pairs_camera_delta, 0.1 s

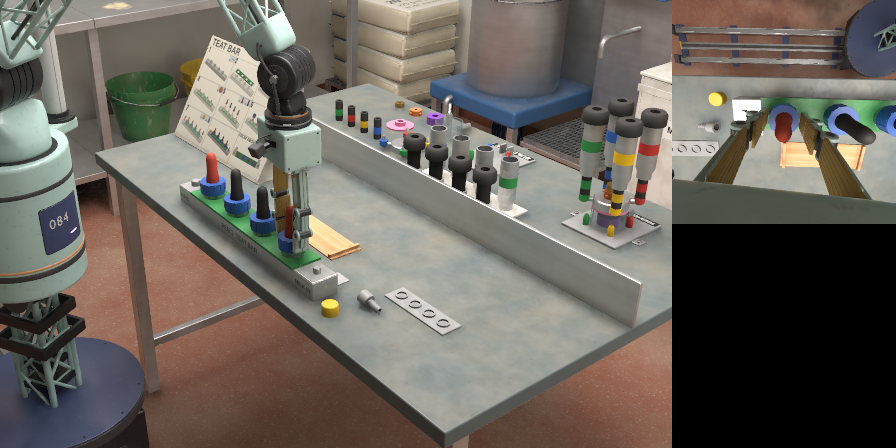R -89 18 1751, 0 88 47, -50 -41 77, 63. Base. Camera 939, 0 -88 -47

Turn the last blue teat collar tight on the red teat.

position x=+0 y=+0 z=+0 rotation rx=-0.1 ry=-17.6 rz=-9.4 grip=+1 | base forward=+0 left=+0 turn_left=+0.0
